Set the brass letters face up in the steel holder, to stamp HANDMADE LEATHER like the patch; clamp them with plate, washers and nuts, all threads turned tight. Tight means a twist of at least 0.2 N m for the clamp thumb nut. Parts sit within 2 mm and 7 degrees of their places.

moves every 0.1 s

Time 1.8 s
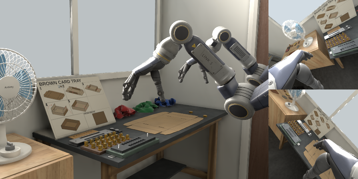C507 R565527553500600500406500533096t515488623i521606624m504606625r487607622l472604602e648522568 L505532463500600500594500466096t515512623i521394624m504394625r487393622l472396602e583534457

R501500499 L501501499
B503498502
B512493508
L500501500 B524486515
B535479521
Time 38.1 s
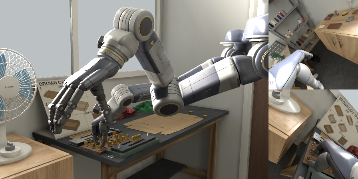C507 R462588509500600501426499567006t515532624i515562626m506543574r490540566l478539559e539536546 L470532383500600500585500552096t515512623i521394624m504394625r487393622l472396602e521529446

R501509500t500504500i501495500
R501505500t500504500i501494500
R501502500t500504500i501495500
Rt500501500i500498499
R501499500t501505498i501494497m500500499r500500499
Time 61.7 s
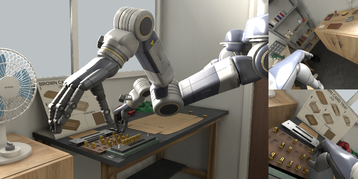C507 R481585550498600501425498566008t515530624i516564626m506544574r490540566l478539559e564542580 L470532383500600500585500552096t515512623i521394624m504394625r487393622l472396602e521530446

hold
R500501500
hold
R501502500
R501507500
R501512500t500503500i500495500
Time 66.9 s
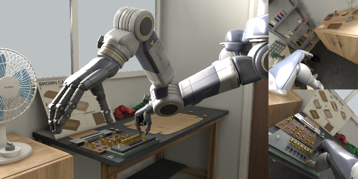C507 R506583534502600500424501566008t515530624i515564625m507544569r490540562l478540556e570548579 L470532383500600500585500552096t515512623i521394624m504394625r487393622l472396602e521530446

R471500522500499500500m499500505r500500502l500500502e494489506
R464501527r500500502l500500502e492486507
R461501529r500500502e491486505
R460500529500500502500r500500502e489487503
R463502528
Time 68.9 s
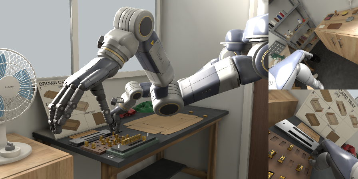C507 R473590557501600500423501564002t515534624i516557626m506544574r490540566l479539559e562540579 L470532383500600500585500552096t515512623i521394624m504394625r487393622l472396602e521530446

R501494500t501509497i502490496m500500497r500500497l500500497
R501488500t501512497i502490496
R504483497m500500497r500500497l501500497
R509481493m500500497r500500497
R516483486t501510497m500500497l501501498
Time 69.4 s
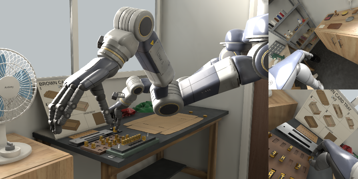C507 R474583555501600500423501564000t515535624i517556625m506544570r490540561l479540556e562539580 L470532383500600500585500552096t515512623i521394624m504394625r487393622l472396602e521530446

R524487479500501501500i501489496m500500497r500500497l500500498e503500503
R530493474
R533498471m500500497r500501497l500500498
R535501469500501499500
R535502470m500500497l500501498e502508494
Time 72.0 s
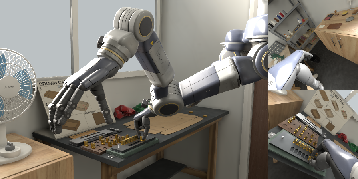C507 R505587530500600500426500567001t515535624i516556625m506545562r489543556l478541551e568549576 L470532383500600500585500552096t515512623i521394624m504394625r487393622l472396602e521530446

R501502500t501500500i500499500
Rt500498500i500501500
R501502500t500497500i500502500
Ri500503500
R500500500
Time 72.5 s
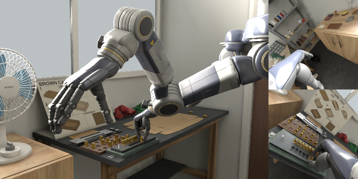C507 R505587530500600500426500567006t515531624i516559626m506545562r489543556l478541551e568550576 L470532383500600500585500552096t515512623i521394624m504394625r487393622l472396602e521530446

R500497500t500501500i499503500m500500502r500499502l500500502
R501494500t499500500i499503500m500497504r501497503l501497503
R501491499m500500505r500499505l501498505
R499489499t500498500i500502500m500498505r500499504l500500503e493493501
R490493499m500500506l500500503e489492499
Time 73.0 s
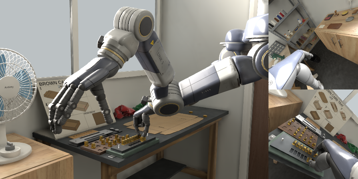C507 R504583529500600500426500567007t515531624i515563626m506543569r490541561l478540556e567548576 L470532383500600500585500552096t515512623i521394624m504394625r487393622l472396602e521529446

R479498497i500501500m500500505r500500502e485493495
R468500495500499500500r500500502e479491490
R460500495m500500502r500500502l501500502e475488487
R455500495m500500502r500500502e473487485
R454500494500499500500r500500502e473486482
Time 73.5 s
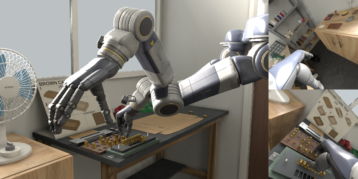C507 R484583526501600500425500567008t515530624i515564626m506543574r490541564l479539559e555542570 L470532383500600500585500552096t515512623i521394624m504394625r487393622l472396602e521530446

R453500494r500500502l500500501e473484480
R453500494e474483478
R453501494500499501500e475483475
R454501494
R458503495
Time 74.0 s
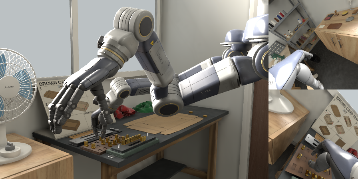C507 R457583522501600500424501566009t515530624i515564626m506543574r490541566l478539560e541533556 L470532383500600500585500552096t515512623i521394624m504394625r487393622l472396602e521530446

R464505496500499501500
R473506497
R481505498
R490503499
hold
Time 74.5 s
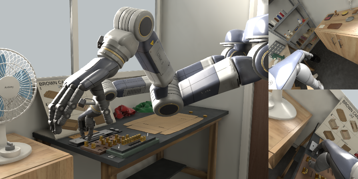C507 R446585521501600500424501565009t515530624i515564626m506543574r490541566l478539560e535528543 L470532383500600500585500552096t515512623i521394624m504394625r487393622l472396602e521530446

hold
hold
hold
hold
R500507501
R499513502t500503500i500495500
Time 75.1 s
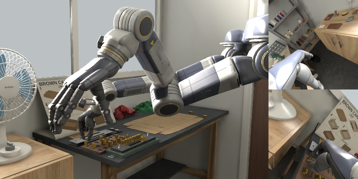C507 R446586521500600500424500565009t515530624i515564626m506543574r490541566l478539560e535529543 L470532383500600500585500552096t515512623i521394624m504394625r487393622l472396602e521530446

R500512501t500504500i500494500
R501508500i501494500
R501504500t500504500i501494500
R501502500i501494500
Rt500501500i500497499
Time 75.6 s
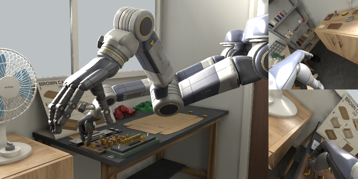C507 R445590521500600500424500565001t515534625i516557627m506544574r490541566l478539560e535530542 L470532383500600500585500552096t515512623i521394624m504394625r487393622l472396602e521530446

R501500500t501505498i501493497m500500499r500500499l501500499
R501495500t501510496i502489495m500500497r500500497l501500497
R502488501t501512496
R506482501i502489496m500500497r500500497l501500497
R511479501m500500497r500500497l501500497e501494516
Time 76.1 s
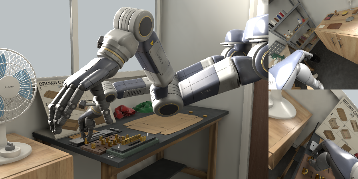C507 R446585521500600500424500565000t515534624i517555625m506544571r490540563l479539556e535529544 L470532383500600500585500552096t515512623i521394624m504394625r487393622l472396602e521530446

R523482502m500500497
R536487502m500500497r500500497l500500498
R544494503500501499500
R548499504m500500497r500501497l500501498e521516529
R550501503e522516527
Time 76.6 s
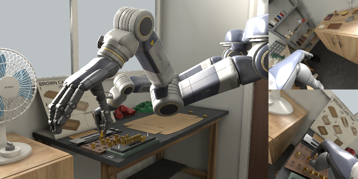C507 R465579523500600500424500566000t515534624i517555626m506544567r490541559l479539553e543534560 L470532383500600500585500552096t515512623i521394624m504394625r487393622l472396602e521530446

R551502503t502511497m500500497r500501498e523515524
R551502503500501500500l500501499e524515520
R550501503e524515517
R546501503m500501499r499501499l500501499e522514514
R541502503e520512511
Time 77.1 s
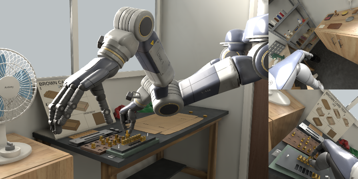C507 R492579525499600500425499566000t515535624i517556626m506544564r490542557l478541551e556543571 L470532383500600500585500552096t515512623i521394624m504394625r487393622l472396602e521530446

R532503502500501499500e515508507
R523504501
R512507501
R505511501
R502512501500500499500
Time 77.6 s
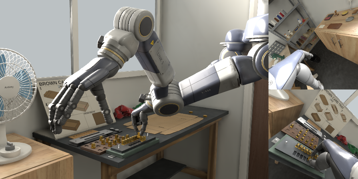C507 R503581526500600500426500567001t515535624i517556626m506545563r490542556l478541551e563547574 L470532383500600500585500552096t515512623i521394624m504394625r487393622l472396602e521530446

R502512501
hold
R501502500
hold
hold
R500502500501502500500
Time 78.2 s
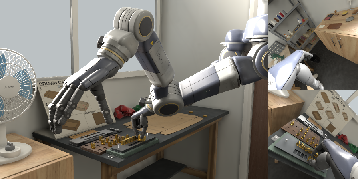C507 R503585526501600500426501567001t515535624i517556626m506545563r490542556l478541551e564548574 L470532383500600500585500552096t515512623i521394624m504394625r487393622l472396602e521530446

R500503500503504500500
R501503499
R501503499
R501503500
R501504500
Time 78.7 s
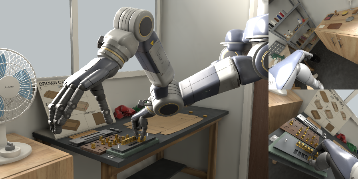C507 R503586526501600502428499569001t515535624i517556626m506545563r490542556l478541551e563548572 L470532383500600500585500552096t515512623i521394624m504394625r487393622l472396602e521530446

hold
hold
hold
R501502500t501505498i500494498
Rt500501500i500499500
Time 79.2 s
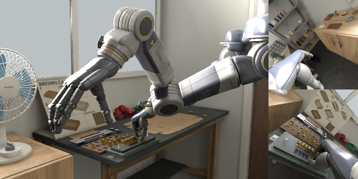C507 R503587526501600502428499569001t515534624i516556626m506545563r490542556l478541551e563549572 L470532383500600500585500552096t515512623i521394624m504394625r487393622l472396602e521530446

R501502500t500499500i500501500
R501502500t500497500i500503500
Rt500497500i500504500
R501499500t500497500i500503500
R501497500t500499500i499504500m500500502r500499502l500499502
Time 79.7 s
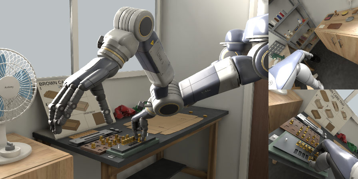C507 R503587526501600502428499569007t515530624i516560626m506545563r490542556l478541551e563549572 L470532383500600500585500552096t515512623i521394624m504394625r487393622l472396602e521530446

R501494500t500501500m500500504r500498506l500498505
R501491500t500501500m500499504l500499504
R499489500t500499500i499502499m500499507
R491493502r500500502l501500502e493492502
R483498506499499501500i500501500m500501504r500500502e493491502
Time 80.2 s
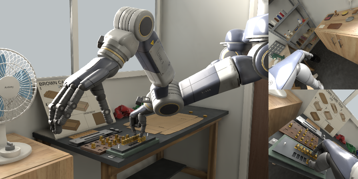C507 R500583527501600502428499569009t515530624i515564625m507544572r490540563l478540556e561547572 L470532383500600500585500552096t515512623i521394624m504394625r487393622l472396602e521529446

R474500509m500500502r500500502e492492501
R467501511499499500500m500500502r500500502l500500502e489491499
R467504510499498500500i500499500r500500502e490491498
R471506508e492493498
R478505507500499501500l501500501
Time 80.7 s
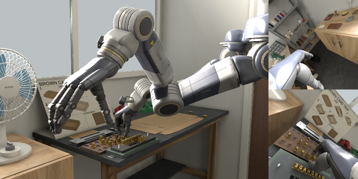C507 R483584532501600501426500568009t515530624i515564626m507544574r490540566l478539559e556542572 L470532383500600500585500552096t515512623i521394624m504394625r487393622l472396602e521530446

R485503505500498501500
R493502503
hold
hold
hold
R500507499
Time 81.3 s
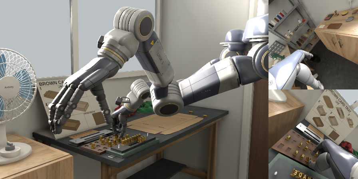C507 R480585533500600501425500566009t515530624i516564626m507544574r490540566l479539559e555541571 L470532383500600500585500552096t515512623i521394624m504394625r487393622l472396602e521530446

R500513499t500503500i500496500
R501512499t500504500i500495500
R501508500i500495500
R501505500t500503500i501494500
Rt500503500i501494500
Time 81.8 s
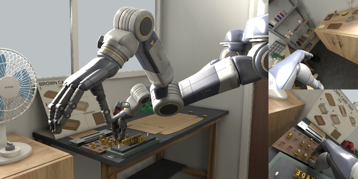C507 R480590533500600501425500566002t515534624i516558626m507544574r490540566l479539559e556543570 L470532383500600500585500552096t515512623i521394624m504394625r487393622l472396602e521530446

Rt500501501i500499500
R501499500t500503499i500495498
R501494500t501508497i501491496m500500498r500500498l500500498
R501489500t501511496i502488496m500500497r500500497
R505483498500501500500i502490496m500500497r500500497l501500497e496492503
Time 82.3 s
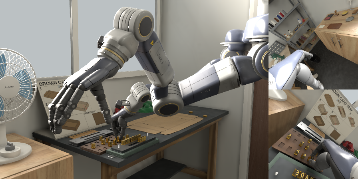C507 R480587533500600501425500566001t515534624i516556625m507544572r490540564l479539558e555543571 L470532383500600500585500552096t515512623i521394624m504394625r487393622l472396602e521530446

R510480495t501511496i502489496m500500497r500500497
R519483490500501500500m500500497r500500497l501501498
R528488486t501511497m500500497r500500497l500500498
R533493484500501500500e505506500
R533498484500501500500m500500497r500501497l500500498e505506499
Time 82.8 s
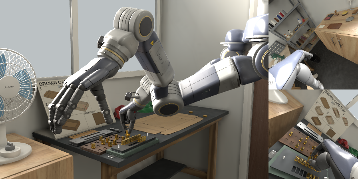C507 R491579527500600500426499568000t515534624i516555625m507544568r490540560l479540554e556543572 L470532383500600500585500552096t515512623i521394624m504394625r487393622l472396602e521530446

R526502487500501500500e504506498
R519504491m500500497r500501498l500501498
R511507496
R504510499m500501498r500501498
R501512501l500501499
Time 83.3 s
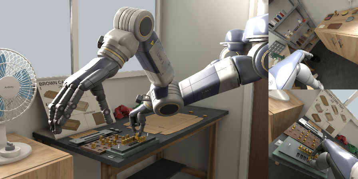C507 R500581523500600500427499568001t515534624i516555625m507544564r490541557l478541552e559546571 L470532383500600500585500552096t515512623i521394624m504394625r487393622l472396602e521530446

R501512501
Rt502511497m500500499r500502499
R502502500
hold
hold
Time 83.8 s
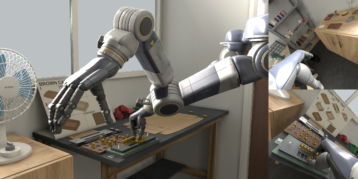C507 R500584523500600500427500568001t515534624i516555625m507545563r490543556l478542551e560547571 L470532383500600500585500552096t515512623i521394624m504394625r487393622l472396602e521529446

R501501500501500500500
R501502500503500500500
R500503500
R500504501
R501504501
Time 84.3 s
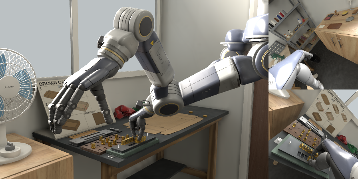C507 R500586523500600503427498568001t515534624i516555625m507545563r490543556l478542551e560547570 L470532383500600500585500552096t515512623i521394624m504394625r487393622l472396602e521530446

R501504500
hold
R501501500
hold
hold
R501501500t501509497i501493497
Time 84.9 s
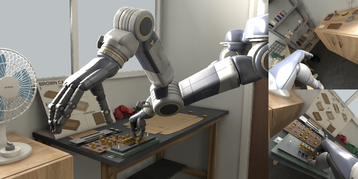C507 R500587524500600503427498568001t515534624i516555625m507545563r490543556l478542551e560548570 L470532383500600500585500552096t515512623i521394624m504394625r487393622l472396602e521530446

R501502500t500503499i500497499
R501502500t500499500i500501500
R501502500t500498500i500502500
Rt500497500i500503500
R501499500t500497500
